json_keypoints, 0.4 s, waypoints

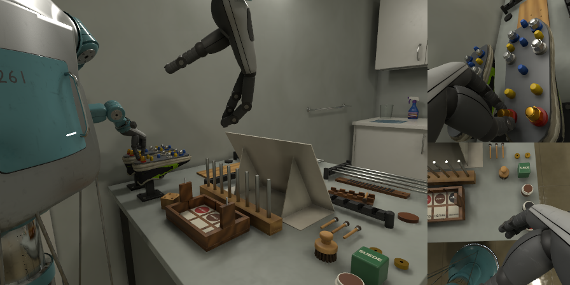R 412 -6 424, -72 23 -65, 69 19 -70, 96, tips 15 -12 123, 21 106 124, 4 106 125. L 29 564 185, -1 0 -100, -23 -97 1, 3, tips 17 -34 124, 16 -59 125, 7 -44 64. Base. Camera 482 -394 416, -13 97 -18, 99 13 -4
{"right": {"points": [498.7, -33.7, 502.1, 372.0, -17.4, 463.9, 452.4, 4.9, 383.2], "thumb": [15.0, -12.1, 123.1], "index": [21.2, 105.7, 124.2], "middle": [4.0, 106.3, 125.3]}, "left": {"points": [30.0, 564.2, 305.0, 26.0, 552.7, 185.1, 31.2, 574.9, 185.0], "thumb": [17.0, -33.9, 124.2], "index": [15.7, -59.3, 125.1], "middle": [6.7, -44.1, 63.9]}, "base": [0.0, 0.0, 0.000]}

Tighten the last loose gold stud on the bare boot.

{"right": {"points": [498.9, -33.3, 501.9, 372.3, -17.0, 463.6, 452.7, 5.3, 383.0], "thumb": [15.0, -12.0, 123.1], "index": [21.2, 105.6, 124.3]}, "left": {"points": [29.4, 565.9, 304.9, 20.4, 560.5, 185.0, 37.3, 571.1, 184.9], "thumb": [17.8, -54.8, 116.3], "index": [19.6, -41.2, 117.9], "middle": [6.7, -45.2, 63.1]}, "base": [-0.1, -0.1, 0.000]}
